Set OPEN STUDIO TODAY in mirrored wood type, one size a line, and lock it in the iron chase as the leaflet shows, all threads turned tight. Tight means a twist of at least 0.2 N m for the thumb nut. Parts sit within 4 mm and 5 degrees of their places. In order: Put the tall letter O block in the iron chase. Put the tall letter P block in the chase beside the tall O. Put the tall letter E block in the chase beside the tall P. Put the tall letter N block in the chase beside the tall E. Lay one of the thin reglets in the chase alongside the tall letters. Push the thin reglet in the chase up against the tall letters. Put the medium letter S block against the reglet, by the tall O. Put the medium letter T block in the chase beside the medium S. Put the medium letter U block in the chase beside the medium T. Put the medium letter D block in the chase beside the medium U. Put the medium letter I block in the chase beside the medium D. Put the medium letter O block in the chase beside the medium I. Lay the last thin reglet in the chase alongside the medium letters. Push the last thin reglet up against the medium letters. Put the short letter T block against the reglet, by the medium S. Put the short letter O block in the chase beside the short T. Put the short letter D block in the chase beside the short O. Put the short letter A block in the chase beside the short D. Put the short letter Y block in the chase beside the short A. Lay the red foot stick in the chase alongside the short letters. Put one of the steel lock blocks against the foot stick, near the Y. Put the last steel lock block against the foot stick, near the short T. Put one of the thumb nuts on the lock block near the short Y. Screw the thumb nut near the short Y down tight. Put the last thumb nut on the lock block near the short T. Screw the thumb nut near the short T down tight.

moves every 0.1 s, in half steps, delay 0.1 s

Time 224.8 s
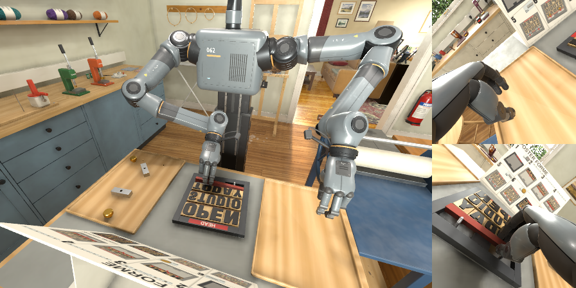C533 R497624381488596474483472406010t517533623i525559625m506559624r487542557e421565441 L574607341499600501531500595039t516482624i526426625m506426625r487460566e633516426

Rt500499500i500502500m500502500
Rt500498500i500502500m500502500
Rt500498500i500503500m500503500
Rt500496500i501506500m500505500r500499504
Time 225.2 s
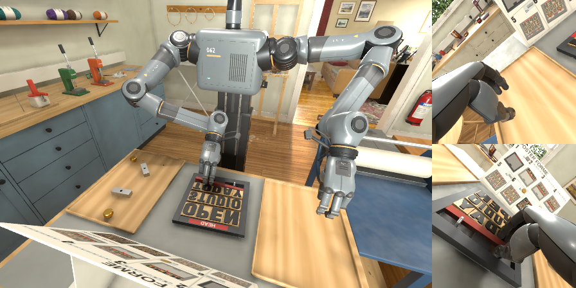C533 R497624381488596474483472406014t517531624i525561625m506561624r487542557e421565441 L574607341499600501531500595039t516482624i526426625m506426625r487460566e633516426

Rt500498500i500505500r500498506
Rt500498500i500502500r500498506
Rr500499505
R498494499r500500504
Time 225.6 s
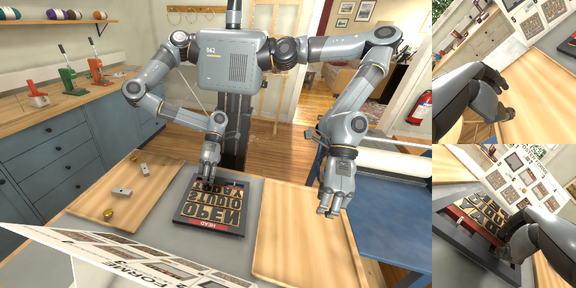C533 R497624381488596474483472406021t517528624i525566625m506566624r487540563e421565441 L574607341499600501531500595039t516482624i526426625m506426625r487460566e633516426

R500484500e498488493
R500480503
R500482510503500500500
R500488520510500497500
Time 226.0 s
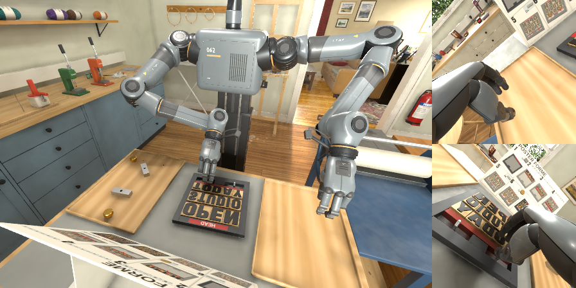C533 R497621381488596474483472406022t517527624i525566625m506566624r487540566e421564440 L574607341499600501531500595039t516482624i526426625m506426625r487460566e633516426

R502494534519502491500
R500498550528502489500
R500498567536504484500e476498522
R501498566533504485500e477496521
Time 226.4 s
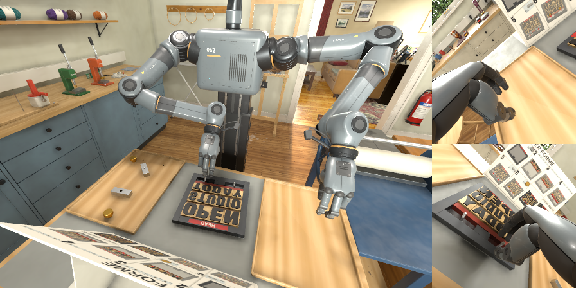C533 R497620390494599490480489403022t517527624i525566625m506566625r487540566e418564442 L574607341499600501531500595039t516482624i526426625m506426625r487460566e633516426

R502498548525502489500
R500500527516500495500
R500500510507500498500
hold
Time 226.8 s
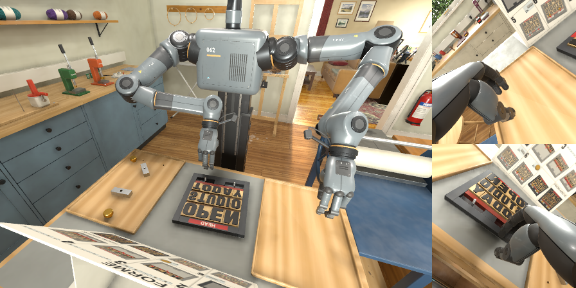C533 R497620400501600506479507402022t517527624i525566625m506566625r487540566e414563446 L574607341499600501531500595039t516482624i526426625m506426625r487460566e633516426

hold
Ri500501500
Rt515505500i501513501m500505502r500500502
Rt539523493i504536498m500528505r500499516
Rt549541478i506561483m500560496r499525546
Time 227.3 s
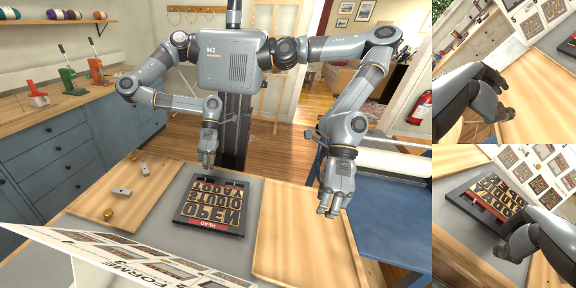C533 R497620400502600507479507403025t526530624i526574626m506569626r487540568e414563446 L574607341499600501531500595039t516482624i526426625m506426625r487460566e633516426

Rt535555462i506558474m500571481r494576545
Rt502556458i504538476m500556472r492596516
Rt486538471r493578482
Rt490514489i500504496m500507494r497528486
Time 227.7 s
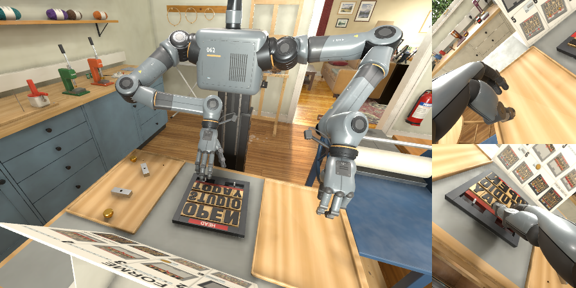C533 R497620400502600507479507403034t569593581i533639601m506647607r480623614e414563446 L574607341499600501531500595039t516482624i526426625m506426625r487460566e633516426

Rt496501501i500496504m500491508r499506495
Rt497492510i499488511m500446524r502478513
Rt489486515i498482514m500403500r507426511
Rt480481515i498479514m500407457r508403473
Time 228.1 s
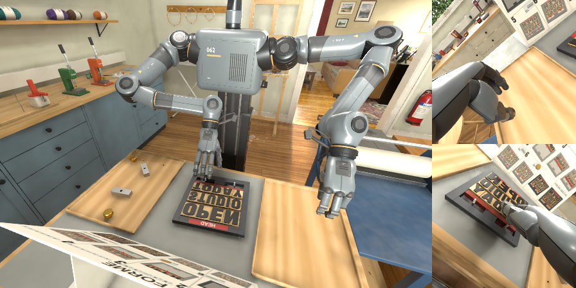C533 R497620400502600507479507403011t559596582i532633607m506615624r480624612e414563446 L574607341499600501531500595039t516482624i526426625m506426625r487460566e633516426

Rt481485509i498485509m500446443r505429442
Rt487490504m500486463
Rt494495502i499493503
Rt497498501m500500494r500501494
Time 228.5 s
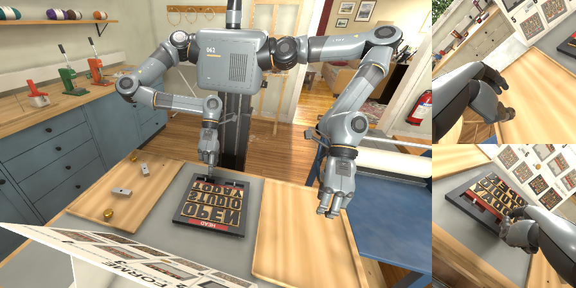C533 R497620400502600507479507403000t538579594i530614619m506539570r487537563e414563446 L574607341499600501531500595039t516482624i526426625m506425625r487460566e633516426

R500502500m500501495
R500516500t499499501i500499501
R500530500t499499499
R502532501
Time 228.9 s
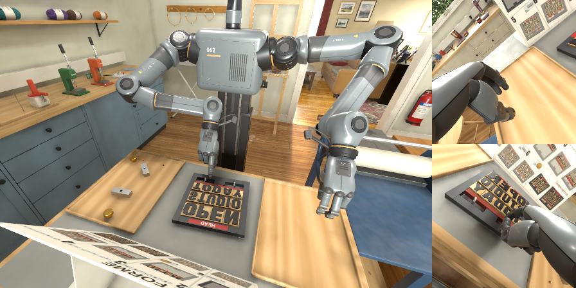C533 R497623400501600507479507403000t536577595i530610620m506540565r487538560e414564446 L574607341499600501531500595039t516482624i526426625m506426625r487460566e633516426

R500526500t500500499
R500522500
R500520500
R500512497
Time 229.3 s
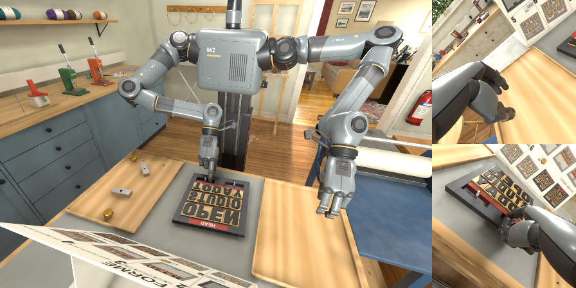C533 R497628400501600507479507403000t535577594i530610621m506540565r487538560e415566447 L574607341499600501531500595039t516482624i526426625m506426625r487460566e633516426

R497504490
R497500490
R498500493
hold
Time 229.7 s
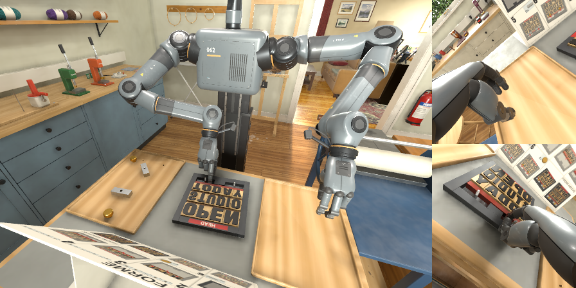C533 R497629398501600507479507403000t535577594i530610621m506540565r487538560e415567447 L574607341499600501531500595039t516482624i526426625m506426625r487460566e633516426

hold
R500498503
R501492508e498496496
R503478510e495490494
R502462507e495486494
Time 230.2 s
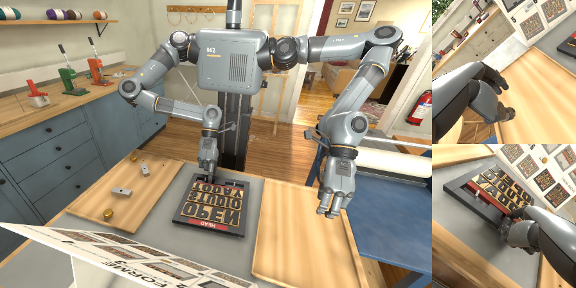C533 R497629399502600507479507403000t535577594i529610621m506540565r487538560e415566447 L574607341499600501531500595039t516482624i526426625m506426625r487460566e633516426

R500454503
R500460503
R499476502
hold
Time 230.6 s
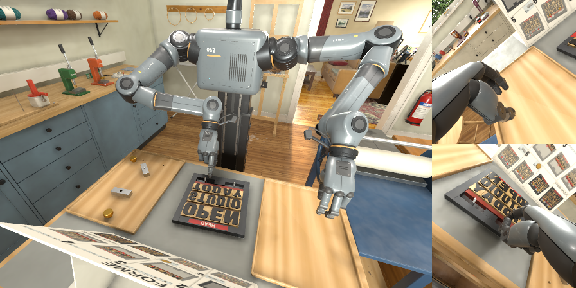C533 R497620400502600506479507403000t536577594i530610621m506540565r487538560e414563446 L574607341499600501531500595039t516482624i526426625m506426625r487460566e633516426

hold
hold
Rt500498503
Rt498485515i500499501m500499512
Rt493456530i500498502m500511539r500501502
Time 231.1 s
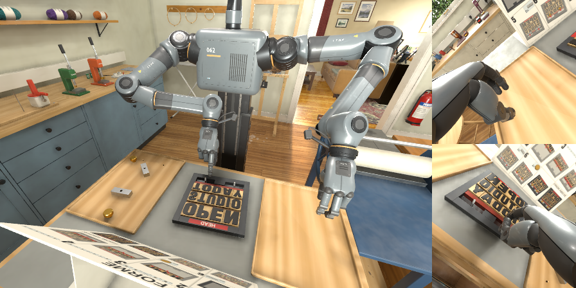C533 R497619400502600507479507403000t536577594i530610621m506540565r487538560e414563446 L574607341499600501531500595039t516482624i526426625m506426625r487460566e633516426

Rt487430527i500496503m500542556r500501504
Rt486433514m500565544r500501505
Rt488450499i500498501m500555519r500501505
Rt493474495m500530501r500502504
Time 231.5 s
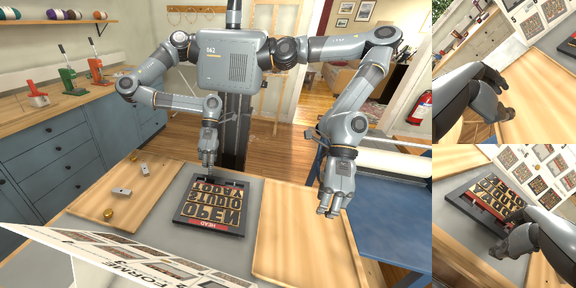C533 R497619400502600507479507403045t527524626i529607623m506563616r487538562e414563446 L574607341499600501531500595039t516482624i526426625m506426625r487460566e633516426

Rm500510499
hold
R500494500t499508501i499495501m500493500
R498484499t499511501i499489501m500488500
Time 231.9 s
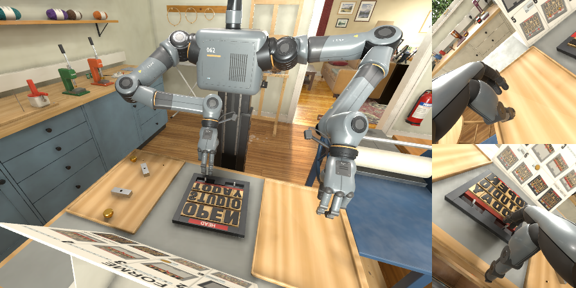C533 R497619400502600507479507403096t517487622i529606623m506607625r487540567e414563446 L574607341499600501531500595039t516482624i526426625m506426625r487460566e633516426

R492482497503496500500i499492501m500488500
R483486493507490498500t500506500i499495500m500495500
R460492483511478498500t500504501r500500499
R434494471518462499500t500509501i500495500m500497500r500500498
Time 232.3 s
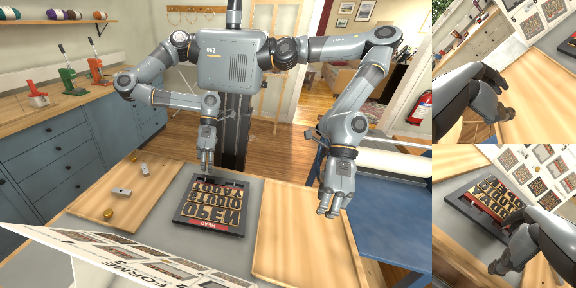C533 R496616399502600509482509402080t517499623i528596625m506594625r487540567e412561447 L574607341499600501531500595039t516482624i526426625m506425625r487460566e633516426

R413494463523450499500t500501500i500498500m500499500r500500499
R401494459522442501500t500498500r500500501e449410532
R393494456516438502500r500500501
R393494456509436502500
